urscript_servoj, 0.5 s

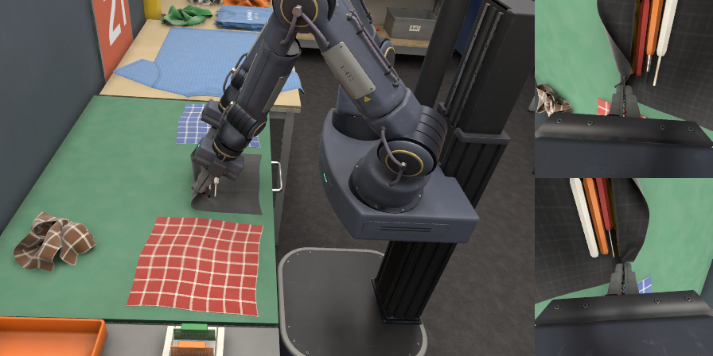R joints -50 59 -45 118 -51 -11 -15, 484 -105 788, 47 1 -88, 88 0 47, 2. L joints -25 49 -8 117 -109 21 31, 484 78 787, 47 0 -88, -88 1 -47, 2. Torso joints 474. Base. Camera 384 875 1443, -6 -79 -61, -100 2 7
servoj([-0.8700, 1.0303, -0.7830, 2.0650, -0.8840, -0.1843, -0.2601]) # right
rq_move(251) # right
servoj([-0.4350, 0.8610, -0.1474, 2.0335, -1.8997, 0.3738, 0.5452]) # left
rq_move(251) # left
set_torso([0.474])
set_base([0.000, 0.000, 0.0000])

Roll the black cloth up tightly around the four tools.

servoj([-0.6540, 0.9429, -0.7387, 2.1008, -1.0321, -0.4658, -0.3446]) # right
rq_move(255) # right
servoj([-0.0148, 0.8053, 0.1390, 2.0812, -2.4138, 0.2788, 0.7498]) # left
